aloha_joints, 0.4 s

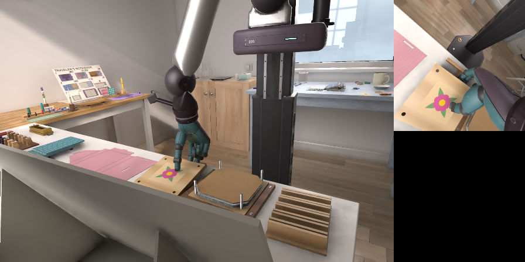R joints 2 74 -17 93 35 28 141, 459 -133 28, 45 -2 -89, -89 5 -45, 51, tips 15 14 125, 23 80 125, 7 80 125, -10 40 66, -21 39 60. Torso joints 858. Base. Camera 974 199 331, -83 -46 -31, -46 88 -6
[0.035, 1.289, -0.305, 1.631, 0.619, 0.496, 2.465, 0.54, 0.015, 0.014, 0.125, 0.023, 0.080, 0.125, 0.007, 0.080, 0.125, -0.010, 0.040, 0.066, -0.021, 0.039, 0.060, 0.858, 0.000, 0.000, 0.000]

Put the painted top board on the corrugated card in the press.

[0.316, 1.208, -0.006, 1.821, 0.675, 0.044, 2.208, 0.45, 0.015, 0.019, 0.125, 0.023, 0.078, 0.126, 0.007, 0.075, 0.125, -0.010, 0.040, 0.066, -0.021, 0.039, 0.060, 0.858, 0.000, 0.000, 0.000]
